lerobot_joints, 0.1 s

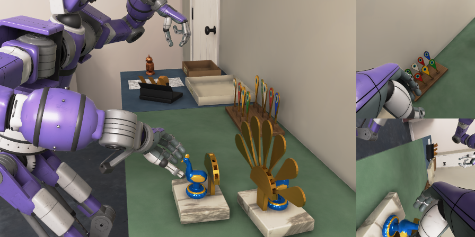R joints 105 94 -95 111 142 -42 -137, 444 -314 937, 70 18 -69, -26 97 0, 62, tips 15 8 125, 21 85 126, 4 86 125, -12 86 122. L joints 85 75 -15 138 84 -105 52, 380 275 1125, 0 0 -100, -100 0 0, 22, tips 15 -28 124, 24 -65 125, 6 -65 125, -10 -40 66. Torso joints 410. Base. Camera 542 -1119 1371, -11 93 -36, 99 11 -2
{"right_j1.pos": 105.1, "right_j2.pos": 94.2, "right_j3.pos": -94.6, "right_j4.pos": 111.5, "right_j5.pos": 141.9, "right_j6.pos": -42.4, "right_j7.pos": -136.9, "right_grip.pos": 65, "right_thumb_x.pos": 15.3, "right_thumb_y.pos": 8.4, "right_thumb_z.pos": 124.7, "right_index_x.pos": 21.0, "right_index_y.pos": 85.3, "right_index_z.pos": 125.8, "right_middle_x.pos": 4.1, "right_middle_y.pos": 85.7, "right_middle_z.pos": 125.4, "right_ring_x.pos": -12.4, "right_ring_y.pos": 86.2, "right_ring_z.pos": 121.7, "left_j1.pos": 85.1, "left_j2.pos": 74.6, "left_j3.pos": -15.1, "left_j4.pos": 137.7, "left_j5.pos": 84.3, "left_j6.pos": -104.6, "left_j7.pos": 51.6, "left_grip.pos": 23, "left_thumb_x.pos": 15.3, "left_thumb_y.pos": -27.9, "left_thumb_z.pos": 124.4, "left_index_x.pos": 23.8, "left_index_y.pos": -65.0, "left_index_z.pos": 124.9, "left_middle_x.pos": 5.9, "left_middle_y.pos": -65.5, "left_middle_z.pos": 125.4, "left_ring_x.pos": -10.0, "left_ring_y.pos": -40.2, "left_ring_z.pos": 66.4, "t1.pos": 409.8, "forward.pos": 0.0, "left.pos": 0.0, "turn_left.pos": 0.0}

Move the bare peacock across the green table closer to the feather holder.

{"right_j1.pos": 104.7, "right_j2.pos": 92.7, "right_j3.pos": -95.0, "right_j4.pos": 110.5, "right_j5.pos": 142.0, "right_j6.pos": -41.5, "right_j7.pos": -137.3, "right_grip.pos": 65, "right_thumb_x.pos": 15.4, "right_thumb_y.pos": 8.1, "right_thumb_z.pos": 124.7, "right_index_x.pos": 21.0, "right_index_y.pos": 85.2, "right_index_z.pos": 125.8, "right_middle_x.pos": 4.1, "right_middle_y.pos": 85.5, "right_middle_z.pos": 125.3, "right_ring_x.pos": -12.5, "right_ring_y.pos": 86.1, "right_ring_z.pos": 121.7, "left_j1.pos": 85.1, "left_j2.pos": 74.5, "left_j3.pos": -15.1, "left_j4.pos": 137.6, "left_j5.pos": 84.3, "left_j6.pos": -104.6, "left_j7.pos": 51.6, "left_grip.pos": 23, "left_thumb_x.pos": 15.3, "left_thumb_y.pos": -27.7, "left_thumb_z.pos": 124.6, "left_index_x.pos": 23.8, "left_index_y.pos": -65.5, "left_index_z.pos": 124.7, "left_middle_x.pos": 5.9, "left_middle_y.pos": -65.4, "left_middle_z.pos": 125.4, "left_ring_x.pos": -10.0, "left_ring_y.pos": -40.2, "left_ring_z.pos": 66.5, "t1.pos": 409.8, "forward.pos": -0.2, "left.pos": -0.1, "turn_left.pos": 0.0}
